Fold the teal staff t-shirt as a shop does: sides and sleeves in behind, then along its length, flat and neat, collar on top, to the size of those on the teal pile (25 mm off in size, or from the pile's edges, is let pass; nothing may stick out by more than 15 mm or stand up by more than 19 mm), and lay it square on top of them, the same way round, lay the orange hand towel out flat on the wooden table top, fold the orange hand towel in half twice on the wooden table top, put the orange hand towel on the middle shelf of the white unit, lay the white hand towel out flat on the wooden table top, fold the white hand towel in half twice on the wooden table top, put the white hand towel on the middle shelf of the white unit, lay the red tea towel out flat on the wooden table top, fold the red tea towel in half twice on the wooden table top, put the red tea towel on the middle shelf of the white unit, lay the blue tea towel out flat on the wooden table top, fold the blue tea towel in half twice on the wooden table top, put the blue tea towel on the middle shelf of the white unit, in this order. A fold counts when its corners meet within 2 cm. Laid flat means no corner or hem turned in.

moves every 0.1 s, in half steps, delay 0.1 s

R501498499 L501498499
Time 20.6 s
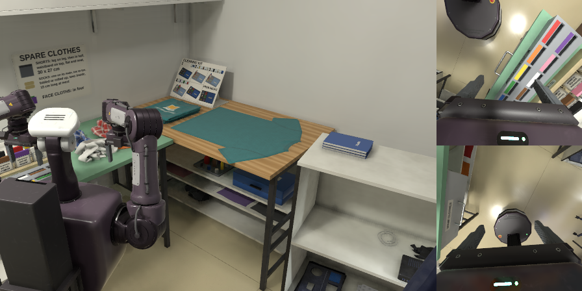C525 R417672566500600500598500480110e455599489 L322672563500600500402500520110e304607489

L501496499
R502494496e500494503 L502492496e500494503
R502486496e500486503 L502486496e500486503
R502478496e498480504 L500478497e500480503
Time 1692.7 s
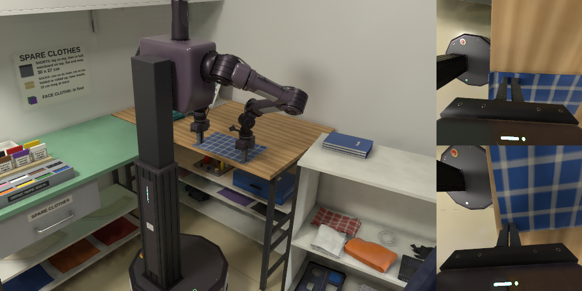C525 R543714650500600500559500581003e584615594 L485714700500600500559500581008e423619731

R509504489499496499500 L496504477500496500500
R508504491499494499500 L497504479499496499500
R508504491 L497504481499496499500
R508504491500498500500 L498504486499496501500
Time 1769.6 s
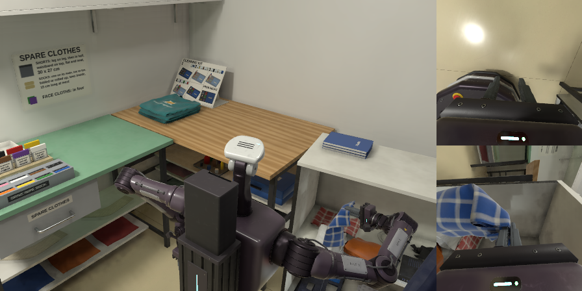C525 R663740598440517578485402509005e653726487 L479817583500600500562500579041e425695576

R499498499 B561492499
B561491499
B560491499
B557492498
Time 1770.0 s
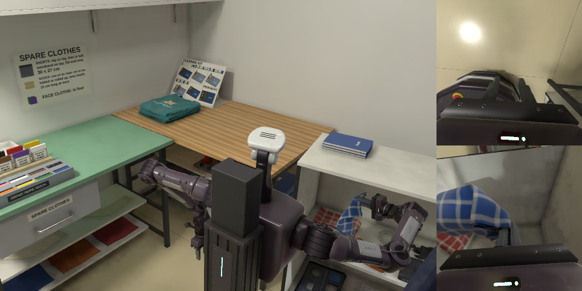C525 R683740616440517578485402509005e672726505 L499817602500600500562500578041e445695595

B554493498
B549494499
B544494500
B538494499
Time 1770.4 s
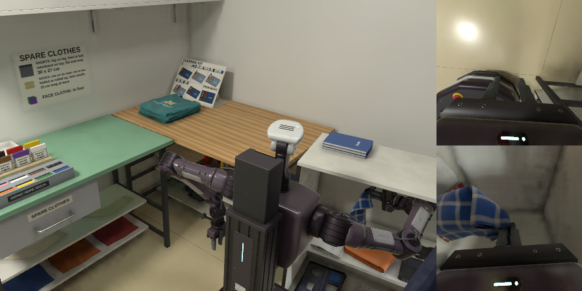C525 R697740630440517578485402510005e688726520 L514817616500600500562500578041e461695611

B532495499
B524497500
B516498500
L499500499 B509499500
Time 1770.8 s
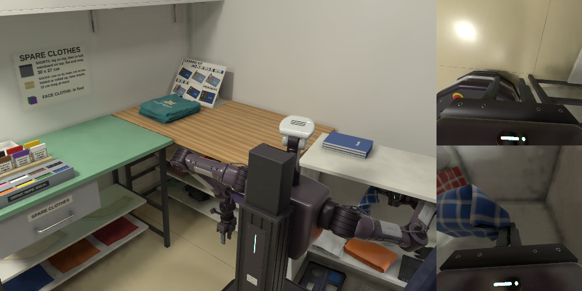C525 R707740638440517579485402510005e697726528 L524817625500600500562500578041e469695619

hold
hold
hold
hold
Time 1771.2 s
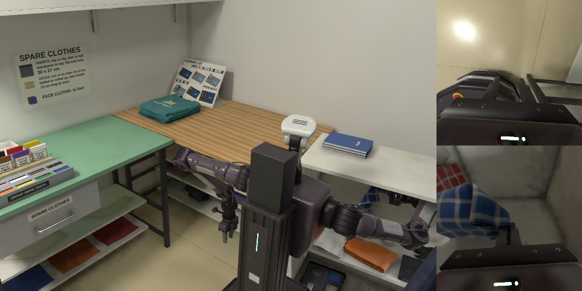C525 R708740639440517579485402509005e697726528 L524817626500600500562500578041e470695619

hold
hold
R488500505
R477504513
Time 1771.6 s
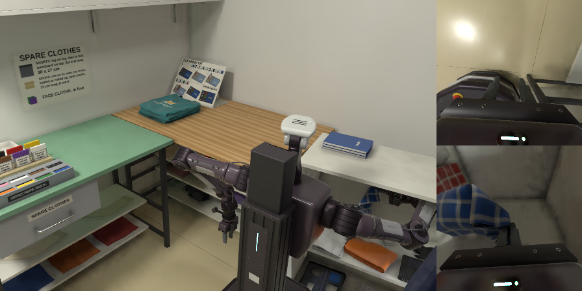C525 R708740639441517579485402509005e697727528 L524817626500600500562500578041e470695619

R465510521
R457512527499500499500
R451512530
R451512530
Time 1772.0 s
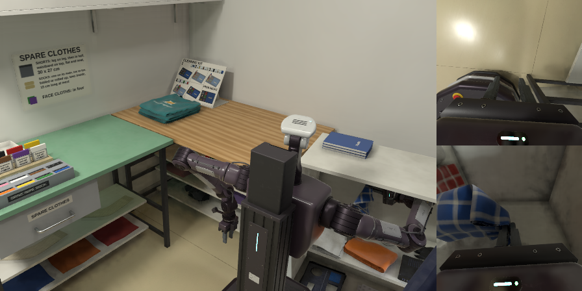C525 R700743645440518578484402510005e695732529 L525817626500600500562500578041e470695619

R453512528500502497500
R453512528
R453512528
R456512529
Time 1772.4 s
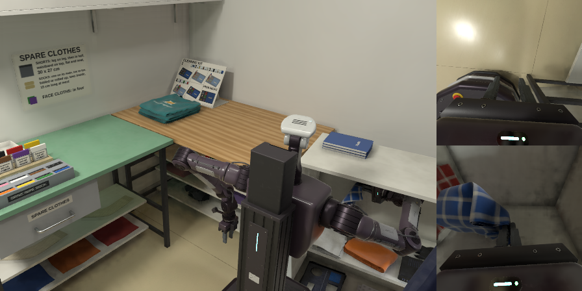C525 R688746652441519579483402511005e692737531 L524817626500600500562500578041e470695619

R463510522499500499500
R474506515
R485502508
hold
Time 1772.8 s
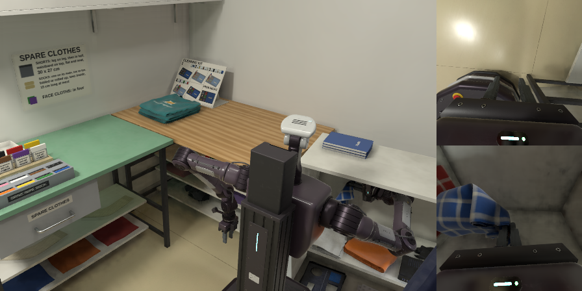C525 R682748656441520579483402511005e691739533 L524817626500600500562500578041e470695619

hold
hold
hold
hold
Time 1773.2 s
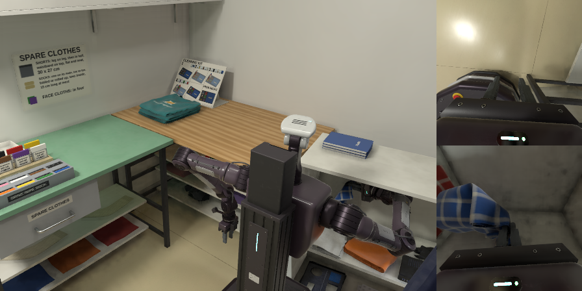C525 R682748656441519579483402511005e690739533 L524817626500600500562500578041e470695619

R502498496
hold
hold
hold
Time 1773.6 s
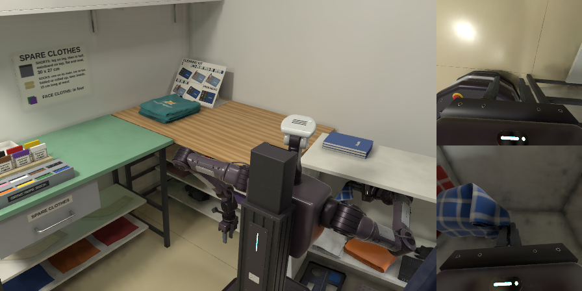C525 R682748656441519579483402511005e691739533 L524817626500600500562500578041e470695619

hold
hold
hold
hold
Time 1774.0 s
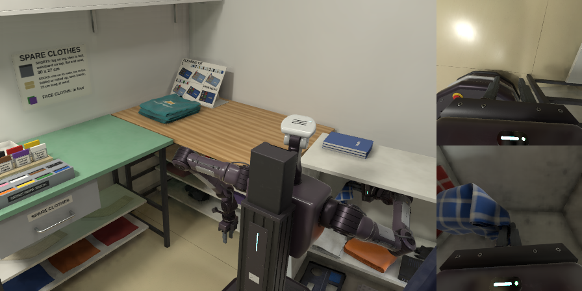C525 R682748656441520579483402511005e691739533 L524817626500600500562500578041e470695619

hold
hold
hold
hold
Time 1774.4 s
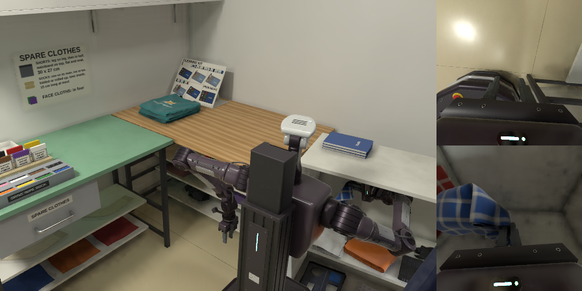C525 R682748656441519579483402511005e691739533 L524817626500600500562500578041e470695619

hold
hold
hold
hold
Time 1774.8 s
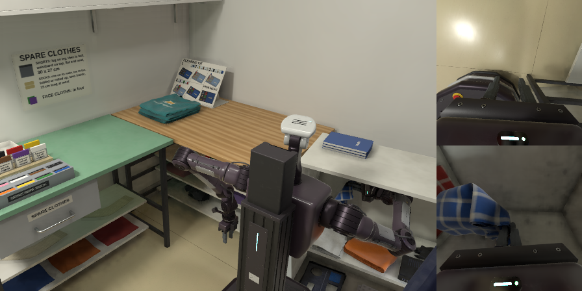C525 R682748656441519579483402511005e691739533 L524817626500600500562500578041e470695619

hold
hold
hold
hold
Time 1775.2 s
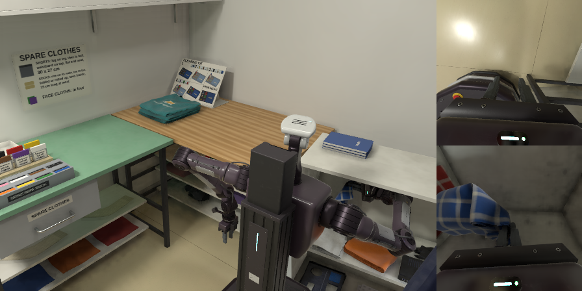C525 R682748656441519579483402511005e691739533 L524817626500600500562500578041e470695619

hold
hold
hold
hold
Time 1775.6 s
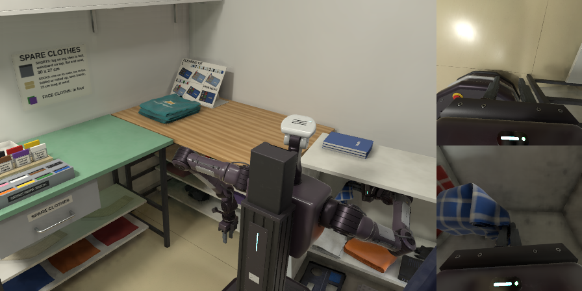C525 R682748656441519579483402511005e691739533 L524817626500600500562500578041e470695619

hold
hold
hold
hold
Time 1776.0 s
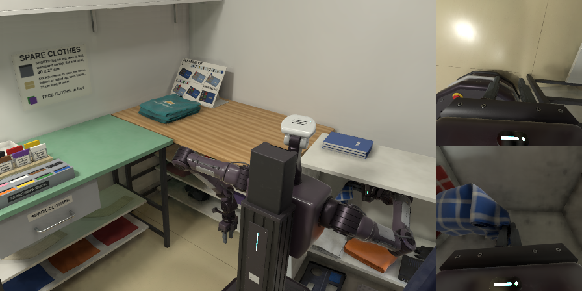C525 R682748656441519579483402511005e691739533 L524817626500600500562500578041e470695619

hold
hold
hold
R490504506
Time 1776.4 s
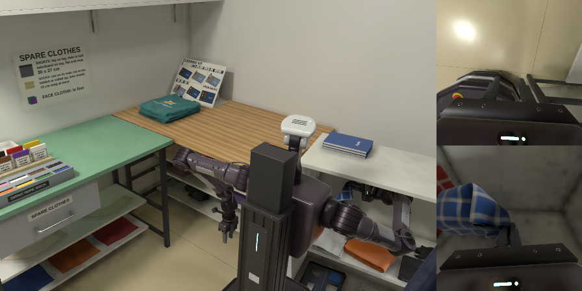C525 R682748656441519579483402511005e691739533 L524817626500600500562500578041e470695619

R479512513
R476520516
R481526512
R494530502499500499500
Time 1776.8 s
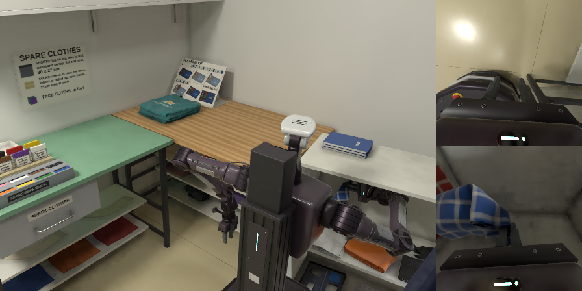C525 R677753660441520578482402511005e689741535 L524818626500600500562500578041e470695619

R512534492496500496500
R524534484493500495500
R528530480492502497500
R530526479489504497500
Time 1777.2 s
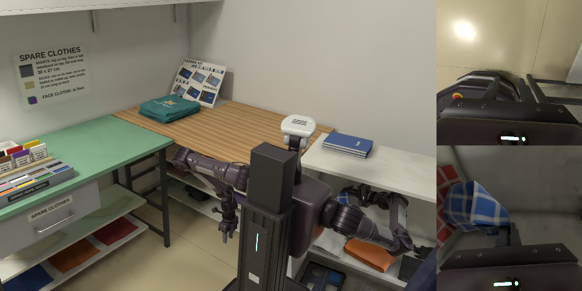C525 R682760657442525578480403516005e690740534 L524817626500600500562500578041e470695619

R532526479487504498500
R535524479486504499500
R535524479484504500500
R534524481483506502500
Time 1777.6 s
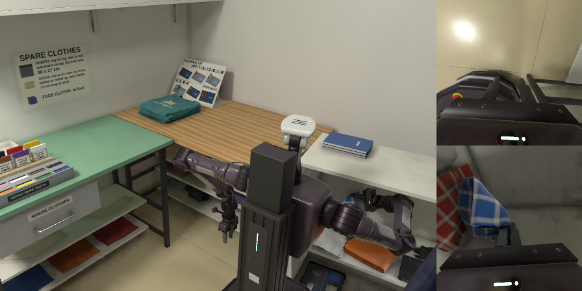C525 R690767652445534576481406528005e691737533 L524817626500600500562500578041e470695619

R532524482481508506500
R532526482480510507500
R534526484480510507500
R534528484480510510500
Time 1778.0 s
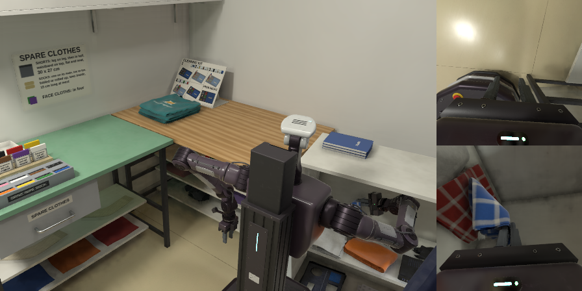C525 R698773649448543574489411543005e692735534 L524817626500600500562500578041e470695619

R532526488480512510500
R532528488481512509500
R531528486483512507500
R529530488483512507500
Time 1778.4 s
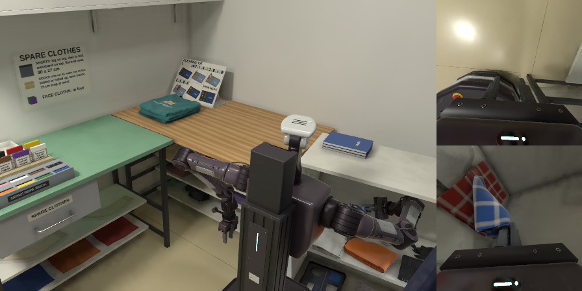C525 R705779646452550572499417556005e693733537 L524817626500600500563500578041e470695619

R528532489481512506500
R528532489483512505500
R525534489484510506500
R522526491488508505500
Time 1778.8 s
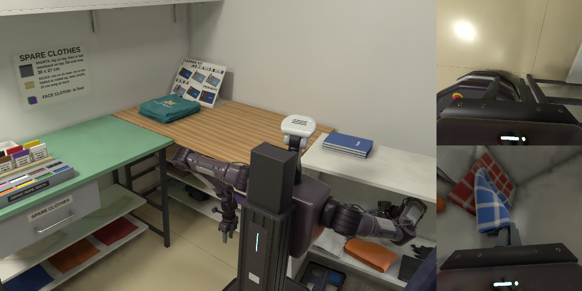C525 R711787644455556569508425566005e692730542 L524817626500600500562500578041e470695619

R516518494491508502500
R507510496
hold
R499498499499500501500
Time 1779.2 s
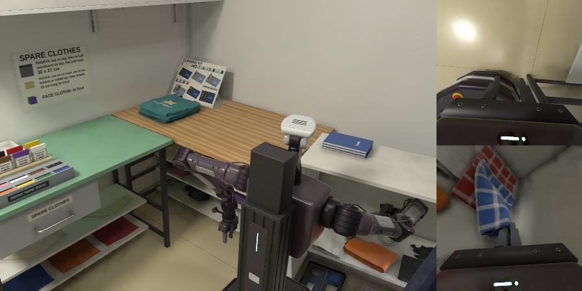C525 R712789644456558569511427568005e692729544 L524817626500600500562500578041e470695619

hold
R499498499500500500500
hold
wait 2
R501500501497504503500
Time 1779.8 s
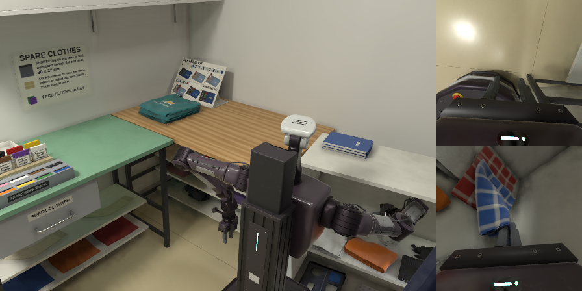C525 R712789644456558569511427568005e692729545 L524817626500600500562500578041e470695619

R505502506494508508500
R509504510489512512500
R512508508485516513500
R511512503485518513500e487484536
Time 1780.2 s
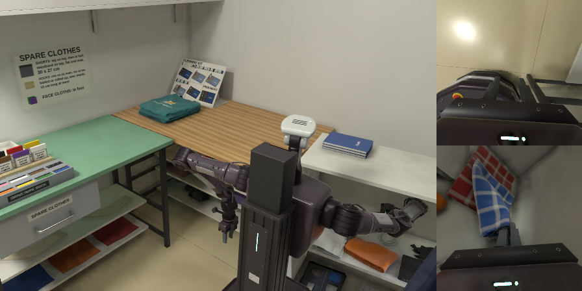C525 R714790646457559568521433571005e689725553 L524817626500600500562500578041e470695619

R509518498487516512500e492492521
R505524493490512509500e492500512
R503528492491510508500e492504512
R501524492493508507500e496506504
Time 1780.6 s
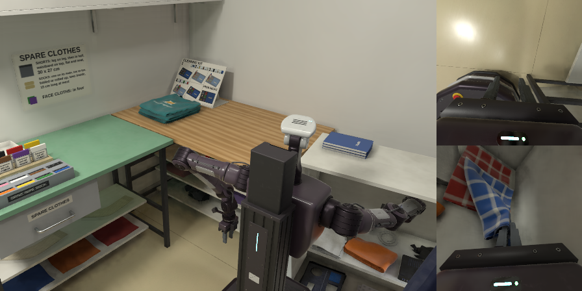C525 R716796645459562567535443574005e688725556 L524818626500600500563500578041e470695619

R497514487494506502500e505512485
R491510478496504501500e514524450
R486508472499504501500
R485504468499502501500
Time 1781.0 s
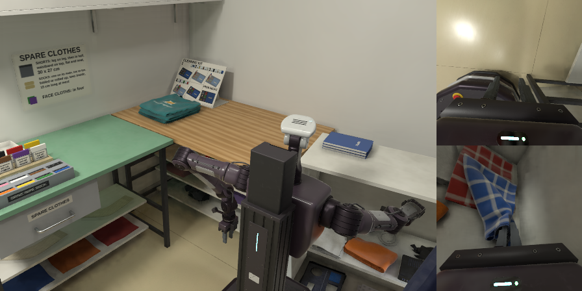C525 R715799641460564566539446575005e691730546 L524818626500600500562500578041e470695619

R485502468499502501500
R482502471
R483502472500500500500
R485502474499500499500
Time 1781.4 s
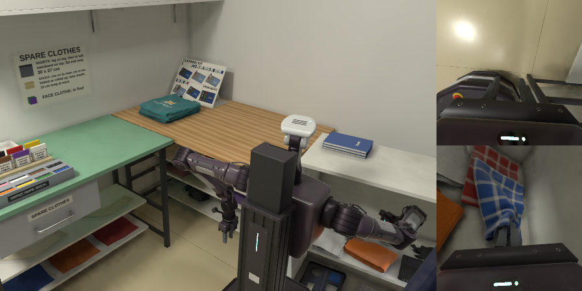C525 R712800636461564566539447575005e692735534 L524817626500600500562500578041e470695619

R485502474499500499500
R487502479
R492500485
R496498493
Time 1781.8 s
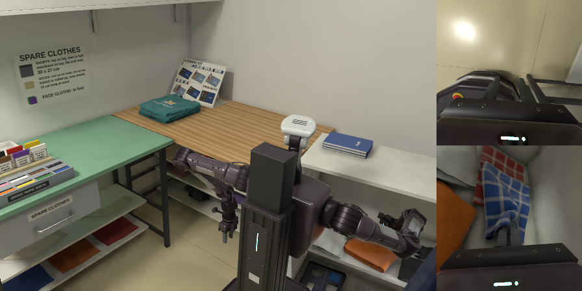C525 R709800631462565565539447575005e693737527 L524817626500600500562500578041e470695619

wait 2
R499500499
hold
R495498497500498497500
R490496495503494495500
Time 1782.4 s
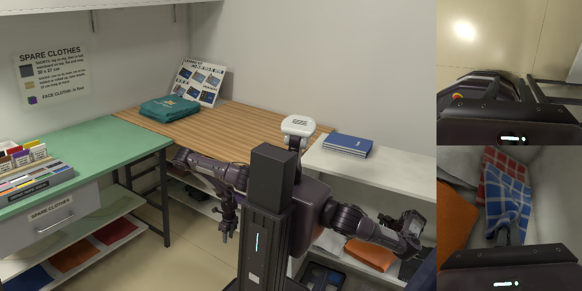C525 R708800630462565565538447576005e692737526 L525817626500600500563500578041e470695619

R486496494506492492500
R483496493506490489500
R481496493505490490500
R481498493505492493500
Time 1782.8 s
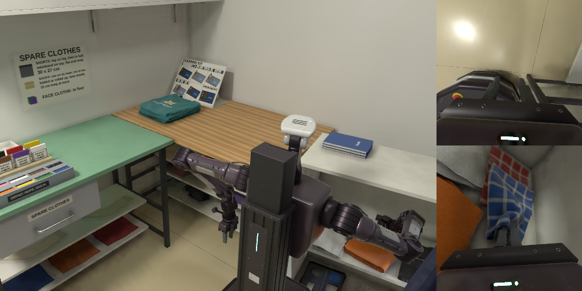C525 R705800629462565565529441576005e692738523 L525817626500600500562500578041e470695619

R482500495505492493500
R481502493505492493500
R485502495503494495500
R490500495503496497500
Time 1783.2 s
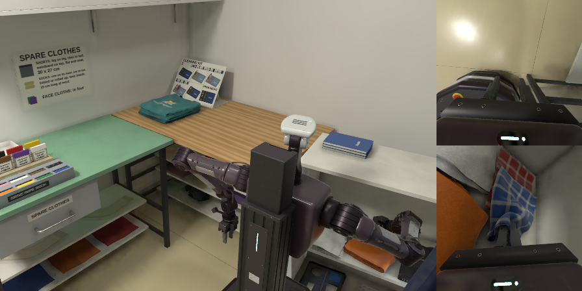C525 R701800628461565565522438575005e692739519 L524817626500600500562500578041e470695619

R495500497501498499500
hold
hold
hold
R504488504504496496500
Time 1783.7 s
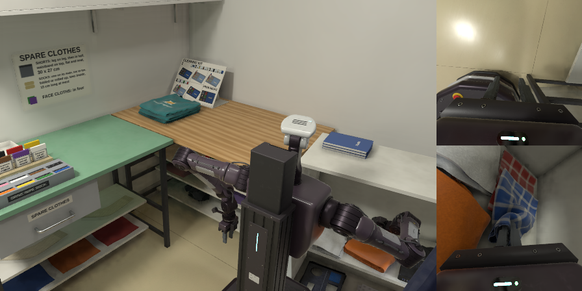C525 R701801628461565565521437575005e692739519 L524817626500600500562500578041e470695619

R509476513510490494500
R514464519515484492500
R514454522518482490500
R510448523521480487500
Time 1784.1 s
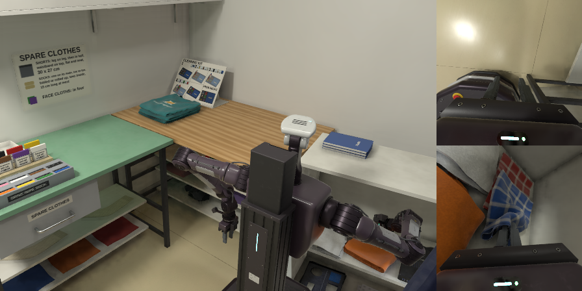C525 R704793632458561568509429570005e694736523 L525817626500600500562500578041e470695619

R506448524522480489500
R497446530523482490500
R488446535523484490500
R479444537523484490500
